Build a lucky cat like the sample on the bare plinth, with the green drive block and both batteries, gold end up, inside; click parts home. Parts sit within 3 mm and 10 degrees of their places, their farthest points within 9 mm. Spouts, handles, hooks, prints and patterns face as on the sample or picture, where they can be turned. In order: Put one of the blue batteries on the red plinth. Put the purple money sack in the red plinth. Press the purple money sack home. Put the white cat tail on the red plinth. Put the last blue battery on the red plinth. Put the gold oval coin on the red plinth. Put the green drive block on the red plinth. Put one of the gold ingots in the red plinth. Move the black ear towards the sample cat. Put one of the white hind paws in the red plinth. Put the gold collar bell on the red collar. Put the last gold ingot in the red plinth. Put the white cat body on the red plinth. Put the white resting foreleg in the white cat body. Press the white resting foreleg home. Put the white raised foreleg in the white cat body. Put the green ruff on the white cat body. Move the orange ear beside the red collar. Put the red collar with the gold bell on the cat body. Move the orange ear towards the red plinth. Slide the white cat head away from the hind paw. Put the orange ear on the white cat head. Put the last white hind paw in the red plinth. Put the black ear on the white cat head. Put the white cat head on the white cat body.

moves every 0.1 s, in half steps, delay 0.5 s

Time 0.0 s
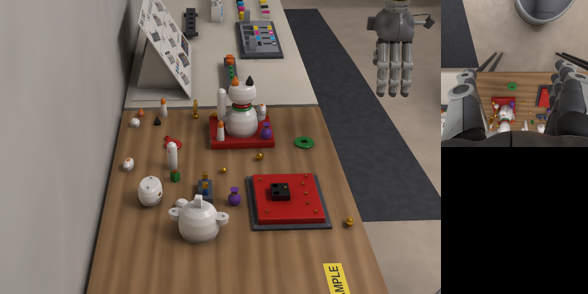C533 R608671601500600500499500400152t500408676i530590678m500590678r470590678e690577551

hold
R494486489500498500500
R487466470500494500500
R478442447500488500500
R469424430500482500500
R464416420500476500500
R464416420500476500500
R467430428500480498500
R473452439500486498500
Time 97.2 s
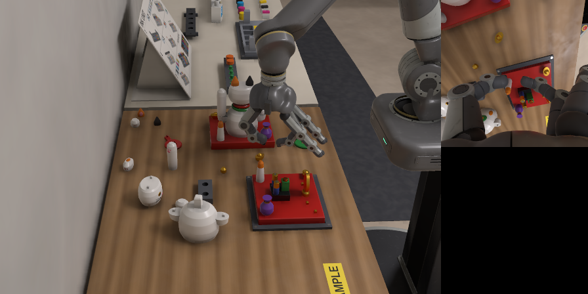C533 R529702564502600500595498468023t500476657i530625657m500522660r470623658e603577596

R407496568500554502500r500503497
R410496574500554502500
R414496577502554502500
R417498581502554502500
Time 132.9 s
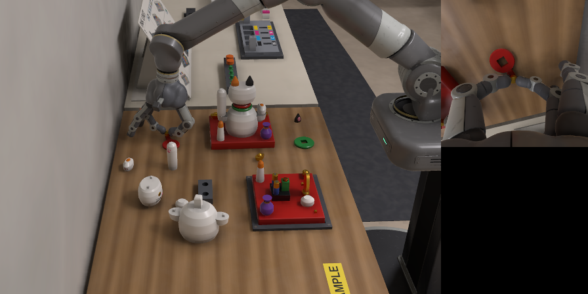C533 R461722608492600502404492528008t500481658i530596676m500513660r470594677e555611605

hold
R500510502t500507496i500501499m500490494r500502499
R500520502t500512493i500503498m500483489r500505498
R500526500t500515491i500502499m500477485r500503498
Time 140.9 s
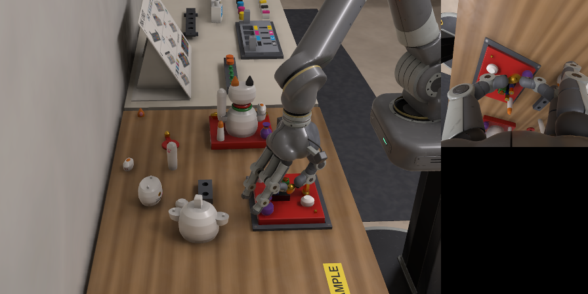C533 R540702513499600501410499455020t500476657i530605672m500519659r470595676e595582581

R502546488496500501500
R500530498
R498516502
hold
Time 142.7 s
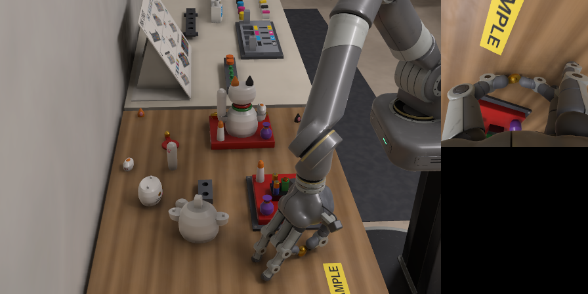C533 R544723488498600500410498455020t500476657i530606672m500519659r470595676e581596561

hold
hold
hold
R500500500500500500500
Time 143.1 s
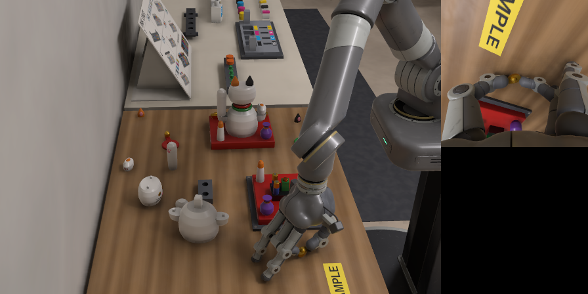C533 R545724488496600500410497456020t500476657i530606672m500519659r470596676e581596560

hold
hold
hold
Rt500503499m500496499
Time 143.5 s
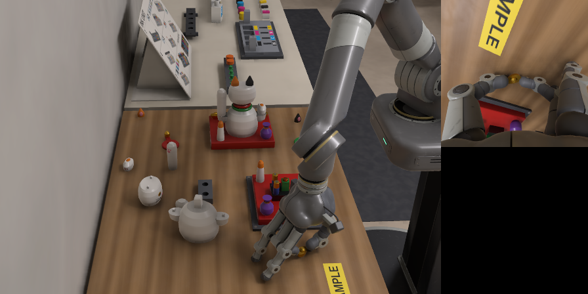C533 R544724488496600500410496456020t500476657i530606672m500519659r470595676e582596560

R500504502500500498500t500501500i500501500m500499500
R500506502501500496500t500499500m500501500
R500506502501500496500t500497500m500502500
Rt500496500i500500501m500504500
Rt500496500i500498502m500504500
Rt500497500i500499501
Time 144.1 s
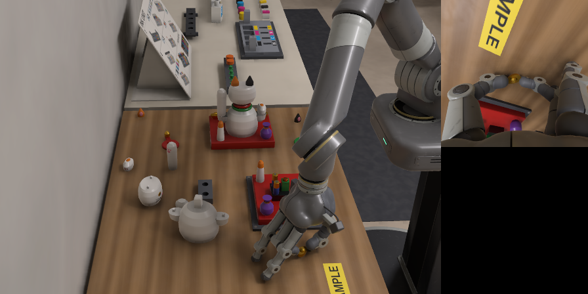C533 R544724488496600500410496456020t500476657i530606672m500519659r470595676e582596560

hold
Ri500501499m500501500
Rr500498501
hold
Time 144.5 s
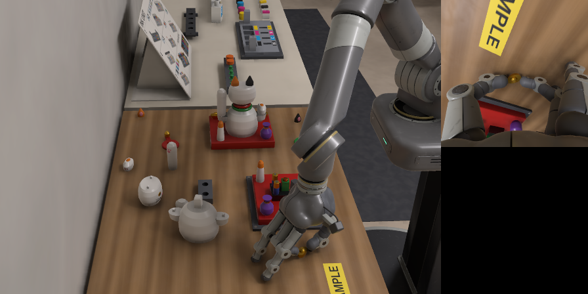C533 R545724488496600500410497456023t500475658i530606671m500521659r470596676e581596560

Ri500500501r500497501
R498502500i500498502
R498486500501496496500i500499501
R500472502501488496500i500501500
R500474502499462496500i500505497m500501500r500505498
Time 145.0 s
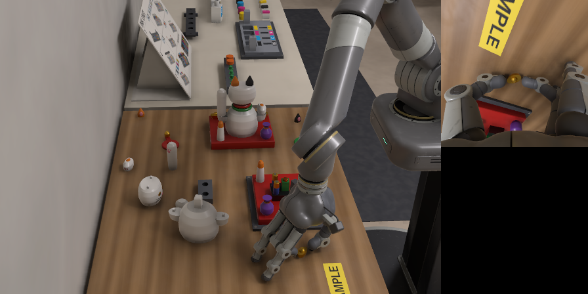C533 R545724488496600500410496456029t500472657i530605672m500524659r470596676e581596560

R500488502500434498500i500509494r500518491
R500496500500422500500i500514489r500520489
R502496500500420498500i500511491m500501500r500521486
R500496500500420498500i500511491r500514489
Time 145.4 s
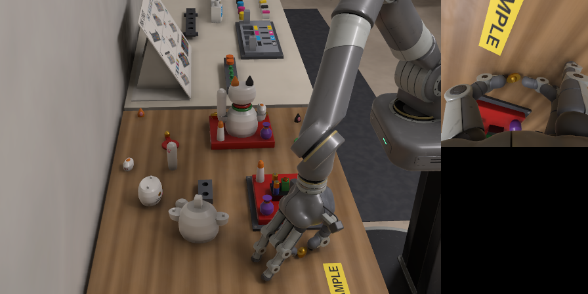C533 R544723488497600500411497455030t500471658i530604673m500524660r470595676e581596561

R498496500500418500500i500508494r500510491
R500496500500418500500r500506495
R500496502500420500500i500502498
R500496502500420500500
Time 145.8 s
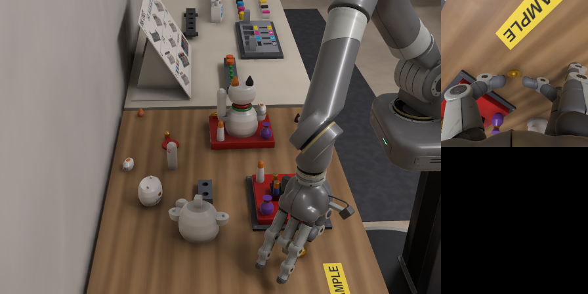C533 R544719489498600499438498421030t500471658i530612667m500525660r470608670e580595564

R502496500502420500500i500503497
R500496500502420500500e476516514
R500496500500422498500
R500500502500438498500
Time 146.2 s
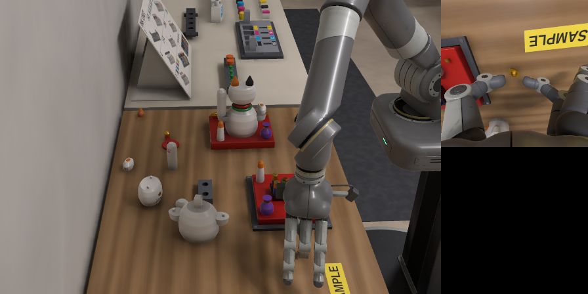C533 R545718488500600498497498400031t500471658i530624658m500526660r470623658e575597568

R500504500500456500500
R502504500500478500500
R500500500500494500500
hold
